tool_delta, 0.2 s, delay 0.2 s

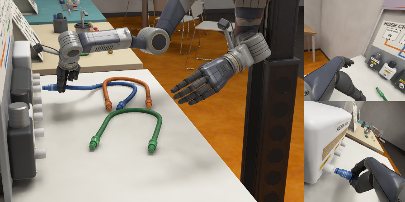R -319 549 1634, -18 98 7, -8 -9 99, 1, tips 18 37 122, 25 54 125, 7 51 127, -11 43 56, -22 42 51. L 77 403 1211, -82 56 14, 25 13 96, 96, tips 15 12 123, 21 -106 124, 4 -106 125, -13 -107 122, -28 -104 102. Base. Camera 609, 0 34 94, 100 0 0

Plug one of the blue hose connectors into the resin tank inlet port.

R514498502500500500499t502536481i495482491m496476484r500500500l501500500 L500500500 B500500500
